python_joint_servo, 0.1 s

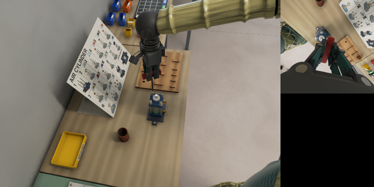R joints 166 13 16 99 -17 -71 149, 675 -187 271, -1 0 -100, 76 -65 0, 17. Torso joints 453. Base. Camera 403 276 921, 33 -46 -83, -86 -51 -7
arm.servo_j([2.889, 0.221, 0.282, 1.725, -0.292, -1.246, 2.603])
arm.gripper.move(0.017)
torso.move(0.453)
base.move(0.000, 0.000, 0.000)

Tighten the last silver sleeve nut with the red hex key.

arm.servo_j([2.855, 0.319, 0.385, 1.722, -0.407, -1.283, 2.246])
arm.gripper.move(0.000)
